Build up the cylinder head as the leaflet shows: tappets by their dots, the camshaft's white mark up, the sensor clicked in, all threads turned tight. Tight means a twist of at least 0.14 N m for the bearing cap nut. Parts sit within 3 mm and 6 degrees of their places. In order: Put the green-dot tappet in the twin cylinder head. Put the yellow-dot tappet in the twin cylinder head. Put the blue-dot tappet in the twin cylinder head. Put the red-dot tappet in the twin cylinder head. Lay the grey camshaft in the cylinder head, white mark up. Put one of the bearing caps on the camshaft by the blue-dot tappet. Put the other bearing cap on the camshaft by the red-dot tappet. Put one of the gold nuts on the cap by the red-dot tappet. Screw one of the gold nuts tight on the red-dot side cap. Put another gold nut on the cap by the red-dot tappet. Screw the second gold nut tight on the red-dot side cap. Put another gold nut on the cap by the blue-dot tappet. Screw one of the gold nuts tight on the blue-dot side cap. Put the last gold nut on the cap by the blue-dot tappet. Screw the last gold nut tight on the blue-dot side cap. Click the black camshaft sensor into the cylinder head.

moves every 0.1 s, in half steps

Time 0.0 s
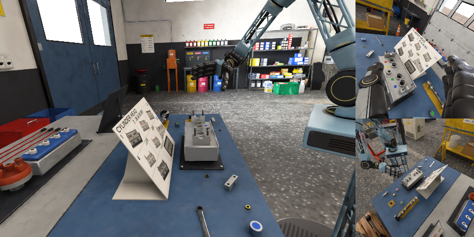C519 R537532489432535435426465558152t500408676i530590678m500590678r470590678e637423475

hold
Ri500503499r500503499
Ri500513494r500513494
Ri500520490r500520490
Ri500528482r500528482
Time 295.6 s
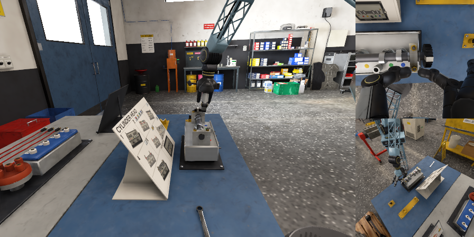C519 R531571489489599504504496600014t500480658i530624657m500517660r470624657e583419419

R498498501512400496500r500500499
R500500500512398496500
R500500500512396496500r500501499
R500500500511394494500e524484545
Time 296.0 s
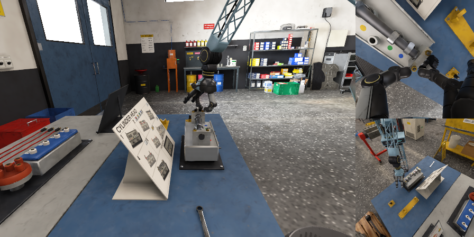C519 R531571489489599505436489576014t500480658i530624657m500517660r470625656e588415428

R500500500511392494500
R499498498512390496500
R498498501512390496500
R500498500513386494500e525492544
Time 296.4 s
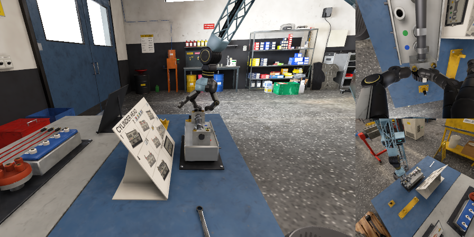C519 R531571489489599504401489507014t500480658i530624657m500517660r470625657e593412438

R499500498513384494500
R500500497513382494500
R502500499512382496500
R503500500512384496500e527498550
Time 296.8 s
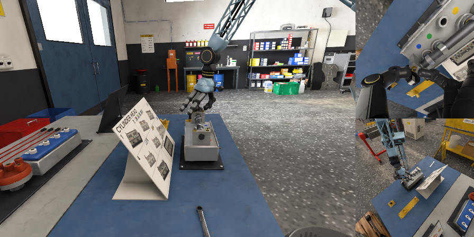C519 R531571489489599504430495429014t500480658i530624657m500517660r470625657e599411448

R500500500513384494500
R500500497513382494500
R502500499513382494500
R503500503513384494500
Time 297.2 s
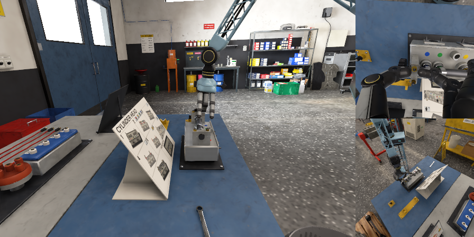C519 R531571488489599505506505400014t500480658i530624657m500517660r470625657e605411458

R500500500513384494500
R502502499512384496500e527510550
R503506500512386496500
R501508502509404495500
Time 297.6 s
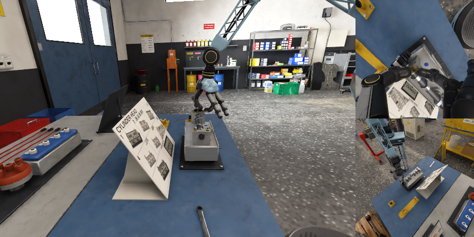C519 R531572488489599505577511437014t500480658i530624657m500517660r470625657e610413467

R500506500506446498500
hold
R500500497500500500500
hold
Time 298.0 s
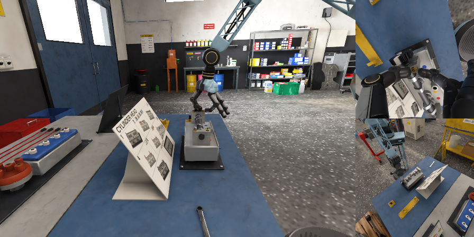C519 R531572488489599504586512450014t500480658i530624657m500517660r470625657e611415471

hold
Rt500503500m500498501
Rt500505500m500495501
Rt500505500m500495500
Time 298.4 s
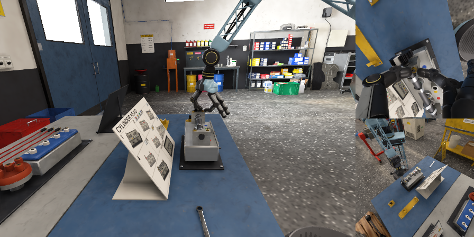C519 R531572488489599504585512449009t500483658i530624657m500515661r470625657e611415471

Rt500505500m500494500
Rt500499499m500498499
Rt500501498i500499502m500497498r500498502
R500502500498516501500t500502498i500496504m500496497r500493506
R500500500494558502500i500493506m500496498
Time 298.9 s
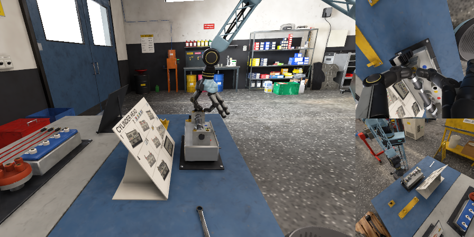C519 R531572488489599504583512446006t500483658i530624658m500512660r470623658e611415471

R500500500488596504500i500493506r500493506
R500500500487614506500i500492506r500492506
R498500501487618506500i500492506r500493505
R498500501487618506500i500492505r500496503e466492442
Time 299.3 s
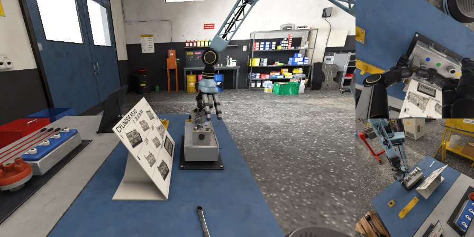C519 R531572488489599504524507403006t500483658i530614665m500512660r470613666e606413462

R498500501487618506500i500493505r500496503
R498500501487618506500i500494504r500496503
R498502501485618504500r500497502
R500502503485618504500
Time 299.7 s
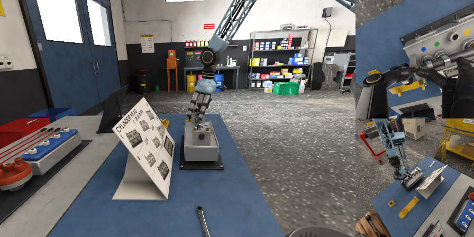C519 R530572488489599504443497418006t500483658i530607670m500513660r470609669e600412452

R501502502488618504500
R501502502488618504500
R501502502487618506500e469508445
R503502503487618506500
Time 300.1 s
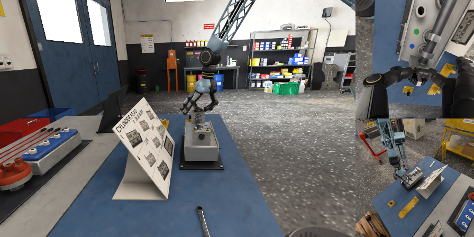C519 R530572489489599504401489489006t500484658i530606671m500513660r470609669e595413441

R501502502487616506500
R501502502487612503500
R503502500488610504500
R503502500488608504500
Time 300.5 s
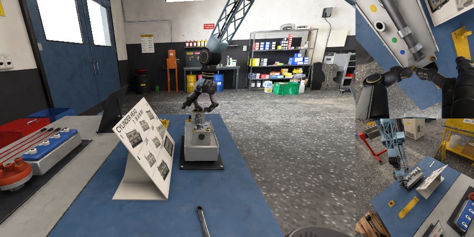C519 R531572489489599504425489565006t500483658i530606671m500513660r470609669e589415431

R503502500488606504500e474518452
R503502500488604504500
R502502499488602504500
R502502499488600504500e475522453
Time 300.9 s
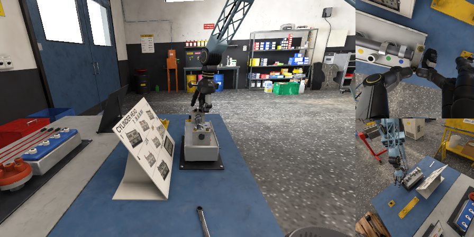C519 R531572489489599504490495599006t500483658i530606671m500512660r470609669e584419422

R502502499488598504500
R502502499490598503500
R502502499490596503500
R500502500491594505500e479526458
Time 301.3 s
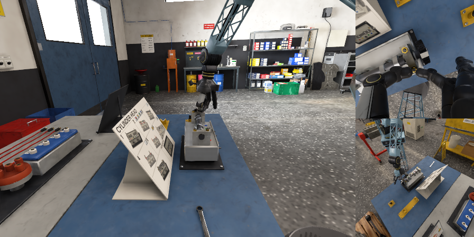C519 R531572489489599504557503582006t500483658i530606671m500512660r470609669e580424413

R500502500491592505500
R500502500490592503500
R500502500488592504500e478538456
R500502500488592504500
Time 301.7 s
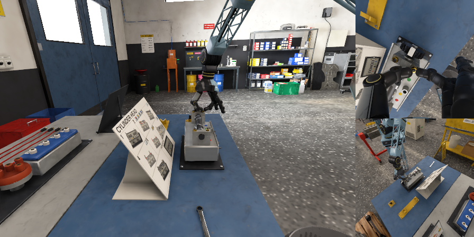C519 R531572489489599504595509530006t500483658i530606671m500512660r470609669e576429405

R500502500490592503500e481536461
R500502500490590503500
R500502500491590505500
R500502500493574503500e490522478
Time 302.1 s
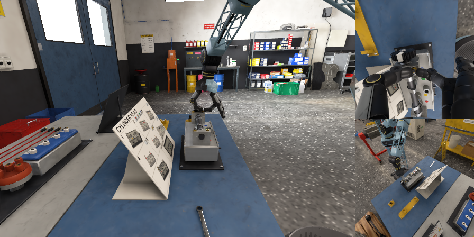C519 R531573489489599504593512465006t500483658i530606671m500512660r470609669e573435399

R500500500496540501500
hold
hold
R503496503500494500500i500499500m500497499r500499500
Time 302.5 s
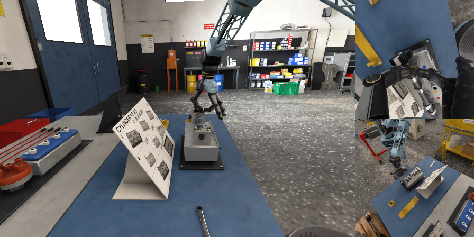C519 R531572489489599504585512449006t500483658i530606671m500512660r470609669e572437397

R504492505502486499500t500501500m500499500
R503492503504458499500t500499500i500501500m500501500r500501500
R502496499509428498500i500501500e510478515
R499498498510410497500t500498500i500502499m500502500r500501499
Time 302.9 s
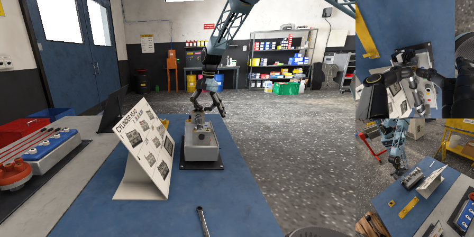C519 R531571489489599504596512475006t500483658i530607671m500512660r470611668e573434399

R500500500512408496500t500496500i500509494m500505500r500506495e520462541
R500500500511408494500t500498500i500513491e527454555
R501498502510408497500i500513490
R500498500510406497500i500508493r500516487
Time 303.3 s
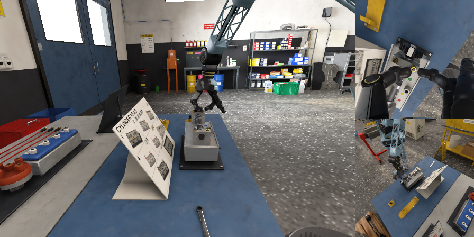C519 R531571489489599504591508540013t500480658i530618663m500517660r470610668e578426409

R500500500512404496500i500505496
R500500500511404494500i500503497r500512490e516480533
R500498503511402494500r500505496
R498498501512400496500i500505496r500504497
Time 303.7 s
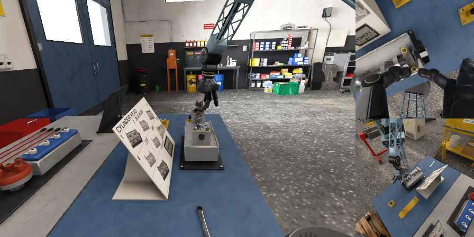C519 R531572489489599504545501590014t500480658i530618663m500517660r470622659e582421416

R498500501512398496500i500505496r500502498
R501500502512398496500e522480544
R500500500511396494500i500505496r500501499
R500498500511394494500
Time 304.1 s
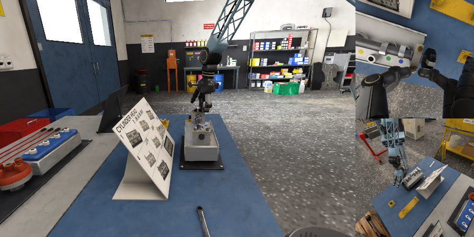C519 R531572489489599505473492596014t500480658i530622659m500517660r470622659e586417425

R500498500512392496500r500503497
R500500500512390496500i500502498e526484548
R499500498512388496500
R499500498512386496500i500503497r500503497
